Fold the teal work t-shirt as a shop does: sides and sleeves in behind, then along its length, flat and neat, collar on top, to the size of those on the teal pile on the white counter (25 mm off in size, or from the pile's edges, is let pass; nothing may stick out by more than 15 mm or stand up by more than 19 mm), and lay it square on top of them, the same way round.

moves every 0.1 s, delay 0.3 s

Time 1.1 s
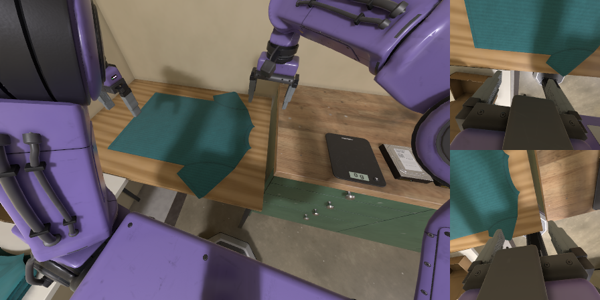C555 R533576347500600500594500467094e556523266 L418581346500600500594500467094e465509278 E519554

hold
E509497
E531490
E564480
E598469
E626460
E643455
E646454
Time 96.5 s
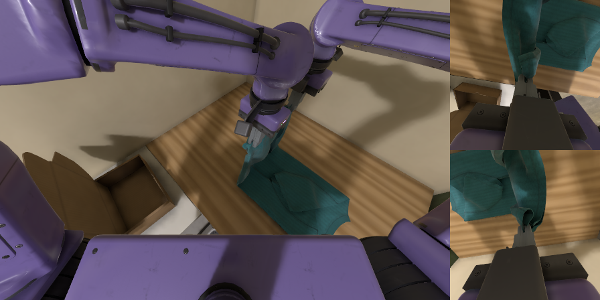C558 R554586341500600501431499572003e603527273 L520586307500600500569500428004e449508268 E500558

hold
hold
hold
hold
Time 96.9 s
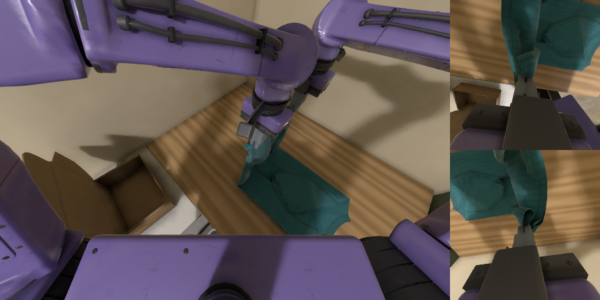C558 R555586340500600500431500572003e604527272 L521586306501600500569499428004e450508268 E500558

hold
hold
hold
hold
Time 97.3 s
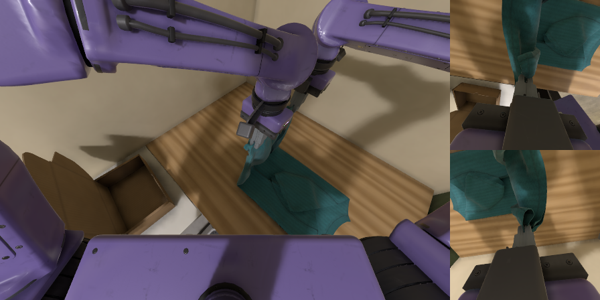C558 R555586340500600500431500572003e604527272 L521586307501600500569500428004e449508268 E500558

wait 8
R503499501 L501499499
R507499502 L502499497500501501500e499502504
R510498503501500501500 L503499496501501501500e499503506
R512498503 L504500495501502502500e499503506
R513498503501500501500 L504500495e501501502
R514497503 L504500494501502502500e503500500
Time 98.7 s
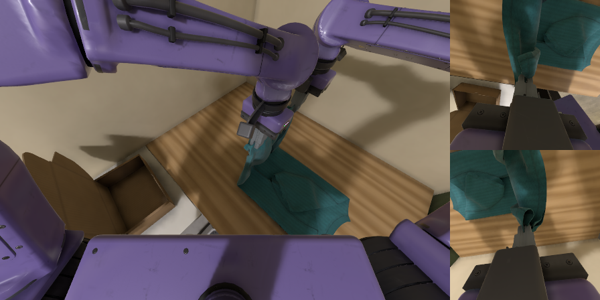C558 R555586340500600500431500572003e604527272 L521586306500600500569500428004e450508268 E500558

R513498503501500501500 L503499495
R511498503 L503499496501502501500
R507499502
hold
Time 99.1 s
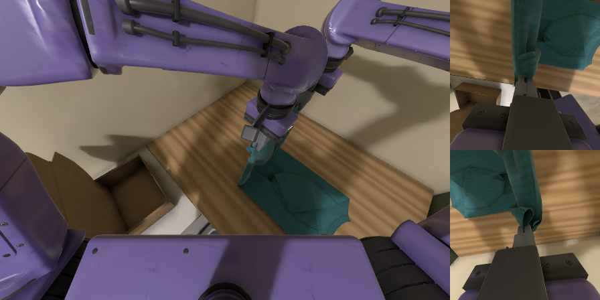C558 R560585341498600501431498572003e607528270 L522586305498600501568502426004e450509270 E500558

hold
hold
hold
hold
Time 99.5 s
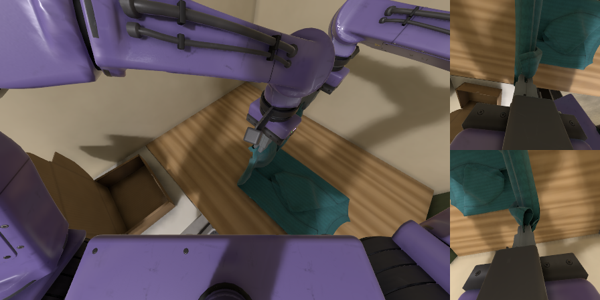C558 R563585342498600502431497572003e608529270 L523586304498600502567503425004e450509269 E500558

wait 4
R499499501 L499500499 B500500499
B500500497
R498500501 L498500500 B500500495
R497500501 L498500501500499500500 B500500494
R496500501500499500500 L497500501 B500500492
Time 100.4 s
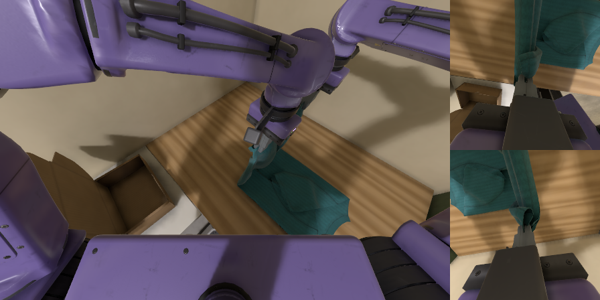C558 R562585342498600502431497572003e608529270 L523586303498600502567503425004e450509269 E500558

R494500503500498500500 L496500501500498500500 B500500490
R493500503 L495499501 B500500488
R491500504501498500500 L494499501500498501500 B500500487
R489499505501498500500 L492499501500498501500 B500500485
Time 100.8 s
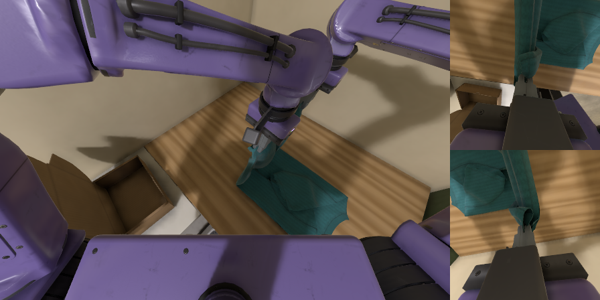C558 R562585343498600502431497572003e607529270 L523586304498600502567503426004e450509269 E500558

R487499506500497500500 L491500502500497500500 B500500484
R486499507500496500500 L490500502500497500500 B500500483
R484500507500496500500 L489500503500497500500 B500500481
R482500508500496500500 L488500502500496500500 B500500480
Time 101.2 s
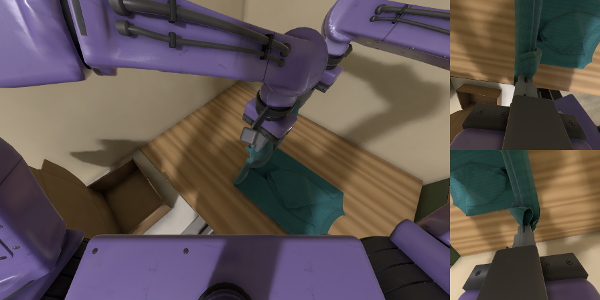C558 R558585344498600502429497570003e605528272 L520586304497600502569503428004e449508269 E500558

R481500507500496500500 L487500502500496500500 B500500479
R479500508501495500500 L486500502500496500500 B500500478
R478500508501495500500e487502513 L485500502500496500500 B500500477
R477500508501495500500 L484500502500495500500 B500500476
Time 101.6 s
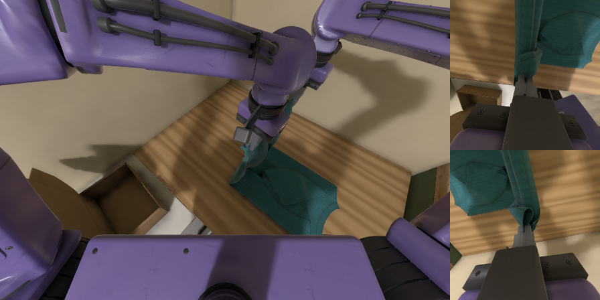C558 R554585347498600502426497567003e601528276 L517586305497600502572503430004e446508268 E500558

R476499509500495501500 L484500502500494501500 B500500476
R474500508500494501500 L483500502500494501500 B500500475
R473500508500494500500 L482499502500495500500 B500500475
R473500508500494500500 L482499501500495500500 B500500475
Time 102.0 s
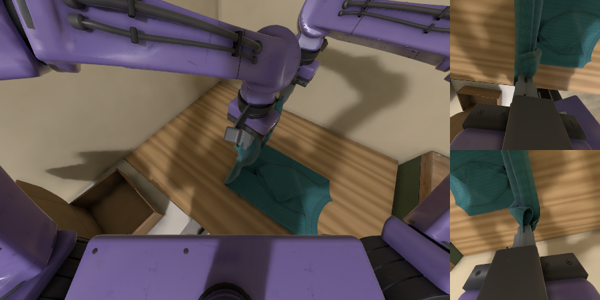C558 R546585349498600502422497563003e596527280 L512586306498600502575503434004e443507267 E500558

R472500507500494500500 L481499501500494500500 B500500475
R471499507500494500500 L481500500500494500500 B500500475
R472500507501494500500 L482500501500494500500 B500500475
R472500506501494500500 L482500500500494500500 B500500475
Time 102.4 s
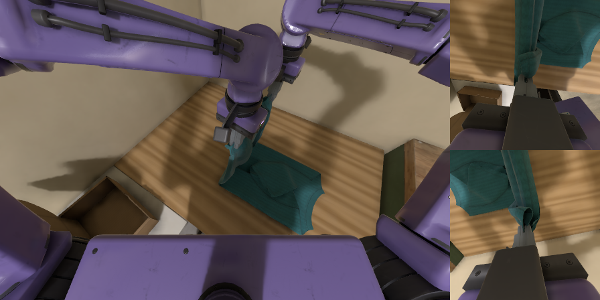C558 R537585352498600502418497557003e589527285 L506586307497600502580503440004e439506265 E500558

R471500505501494501500 L482500500500494501500 B500500475
R471500505500494501500 L481500499500494501500 B500500476
R472500505500494500500 L482500499500495500500 B500500477
R472499504500494500500 L482500499499495500500e485500495 B500500478
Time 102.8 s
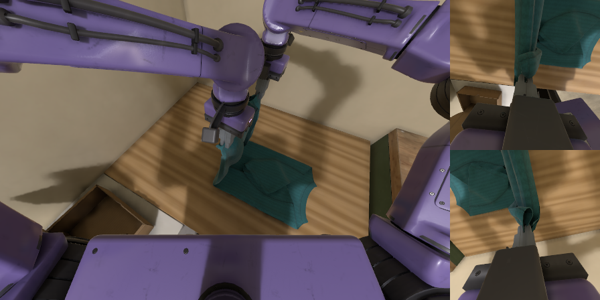C558 R527585355498600502414497551003e581528289 L499586307497600502585503447004e434504262 E500558

R473500503500494500500 L482500499500495500500e486500496 B500500479
R473500502500495500500 L483500498500495500500 B500500480
R475500502501495500500 L484499498500495500500 B500500481
R476499502501495500500 L485500498500495500500 B500500482
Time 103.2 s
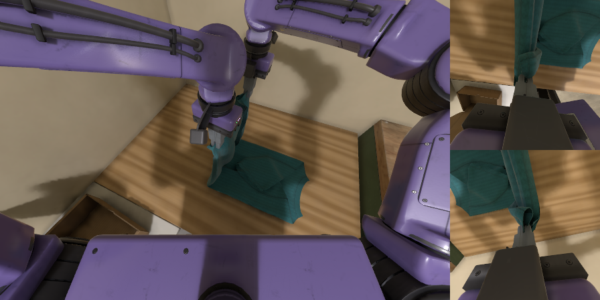C558 R518585357497600501411497545003e574529292 L494586307497600501588503452004e430504260 E500558

R478500502501495501500 L486500498500495501500 B500500483
R479500501500496500500 L487500498500496501500 B500500485
R480500501500496500500 L488500498500496500500e489501496 B500500487
R481500500500496500500 L488499498500496500500e487502498 B500500488
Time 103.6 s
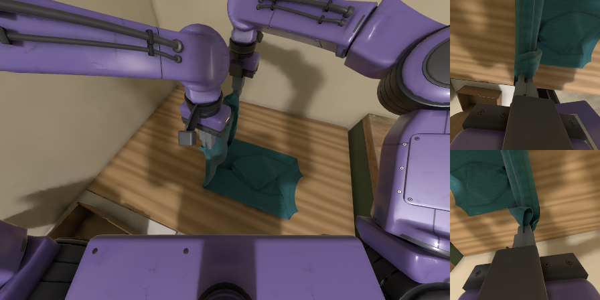C558 R509585357497600501408497539003e567530294 L488586306497600501590503458004e426504258 E500558

R483500500500496500500 L489500497500497500500e487503499 B500500489
R485500499500497500500 L490499498499497500500e490502499 B500500491
R487499500500497500500 L492500498e492502499 B500500494
R489500500 L493500498500498500500e493501498 B500500496
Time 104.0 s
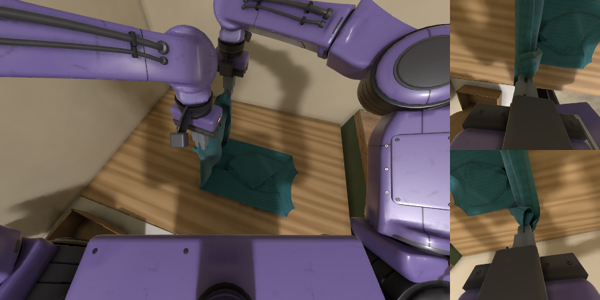C558 R501585358497600501406497534003e560532296 L483586306497600501593504463004e422504256 E500558

R491500500500498500500 L494500498e495501498 B500500497
R493500499 L496500499500498500500e496500498
R495499500 L497499499
R496499500500499500500
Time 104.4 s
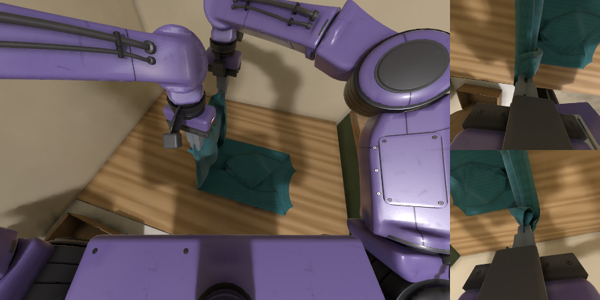C558 R497585358497600501405497531003e556533296 L480586305497600501594503465004e419505255 E500558

R497500500 L498500499
L499500500
hold
hold
